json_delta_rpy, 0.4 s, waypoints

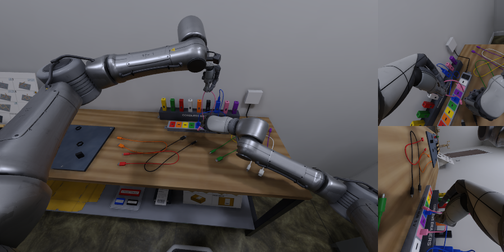R 633 -50 109, 74 17 -65, -1 97 25, 13, tips 15 30 134, 16 72 136, 7 47 80, -11 43 72. L 674 -42 276, 0 0 -100, -83 56 0, 0, tips 19 -45 124, 19 -58 125, 7 -48 69, -11 -46 62. Base. Head 4 42. Camera 139 5 556, 74 6 -68, 7 -100 0

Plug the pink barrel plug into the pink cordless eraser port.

{"right": {"position": {"x": 20.5, "y": 24.6, "z": -28.6}, "rotation": {"roll": 9.8, "pitch": 4.8, "yaw": 1.6}, "thumb": {"thumb_x": -0.1, "thumb_y": -0.8, "thumb_z": -0.2}, "index": {"index_x": -0.3, "index_y": -0.8, "index_z": -0.1}, "middle": {"middle_x": -0.2, "middle_y": 0.2, "middle_z": -0.4}, "ring": {"ring_x": -0.1, "ring_y": -0.2, "ring_z": -0.8}}, "left": {"position": {"x": 0.2, "y": 0.0, "z": -0.2}, "thumb": {"thumb_x": 1.1, "thumb_y": -8.2, "thumb_z": -3.8}, "index": {"index_x": 1.3, "index_y": 7.3, "index_z": -3.8}, "middle": {"middle_x": -0.1, "middle_y": 0.5, "middle_z": 0.5}, "ring": {"ring_x": 0.0, "ring_y": 0.8, "ring_z": 0.6}}, "head": {"pan": -0.1, "tilt": 0.0}}
